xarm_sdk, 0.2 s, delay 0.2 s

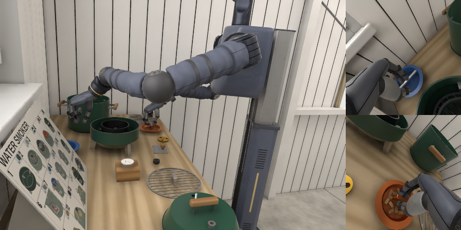R 411 -174 782, 0 0 -100, 95 30 0, 7, tips 15 35 124, 23 56 125, 6 57 125, -10 40 61, -21 40 55. L 654 166 895, 6 -2 -100, -100 -7 -6, 13, tips 15 -33 124, 23 -61 126, 6 -61 125, -10 -40 66, -22 -39 59. Base. Camera 255 1116 1251, 3 -95 -30, -99 -6 8
right.set_servo_cartesian([411.3, -173.8, 782.4, 180.0, 0.0, 107.4])
right.set_gripper_position(62)
right.move_thumb(15.0, 34.8, 123.8)
right.move_index(23.3, 56.5, 125.4)
right.move_middle(5.9, 57.1, 125.0)
right.move_ring(-9.9, 40.1, 61.4)
right.move_little(-20.9, 39.6, 55.4)
left.set_servo_cartesian([654.3, 165.7, 895.2, -176.7, -1.1, -85.9])
left.set_gripper_position(115)
left.move_thumb(15.5, -32.9, 124.2)
left.move_index(23.4, -61.0, 125.7)
left.move_middle(6.2, -60.6, 125.3)
left.move_ring(-9.6, -39.9, 66.2)
left.move_little(-21.6, -39.0, 59.1)
base.move(0.0, 0.0, 0.0)

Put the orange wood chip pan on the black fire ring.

right.set_servo_cartesian([411.4, -173.8, 782.3, 180.0, 0.0, 107.4])
right.set_gripper_position(0)
right.move_thumb(16.5, 52.3, 117.3)
right.move_index(22.3, 47.5, 121.4)
right.move_middle(5.5, 49.0, 121.4)
right.move_ring(-9.8, 41.0, 56.7)
right.move_little(-21.2, 40.4, 52.2)
left.set_servo_cartesian([697.2, 231.3, 849.3, -179.3, 0.0, -71.4])
left.set_gripper_position(117)
left.move_thumb(15.5, -32.4, 124.4)
left.move_index(23.3, -61.0, 125.7)
left.move_ring(-9.7, -40.1, 65.5)
left.move_little(-21.4, -39.1, 58.6)
base.move(0.1, 0.0, 0.0)
